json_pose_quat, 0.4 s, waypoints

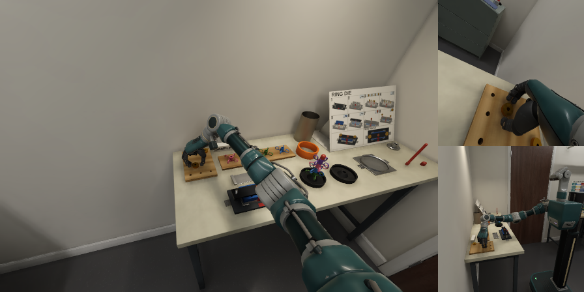R 679 -18 37, 0 1 -100, 21 98 1, 39, tips 15 20 125, 24 73 126, 7 73 125, -10 40 66, -22 39 60. Base. Head -11 38. Camera 140 -19 552, 77 -15 -62, -19 -98 0
{"arm": {"position": [0.679, -0.018, 0.037], "rotation": [0.001, -0.103, -0.995, -0.004], "gripper": 0.039, "thumb": [0.015, 0.020, 0.125], "index": [0.024, 0.073, 0.126], "middle": [0.007, 0.073, 0.125], "ring": [-0.010, 0.040, 0.066], "little": [-0.022, 0.039, 0.060]}, "base": [0.000, 0.000, 0.000], "head": [-0.195, 0.662]}

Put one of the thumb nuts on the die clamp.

{"arm": {"position": [0.679, -0.018, 0.032], "gripper": 0.010, "thumb": [0.015, 0.030, 0.125], "index": [0.024, 0.063, 0.126], "middle": [0.007, 0.066, 0.125], "little": [-0.021, 0.040, 0.059]}, "head": [-0.193, 0.662]}
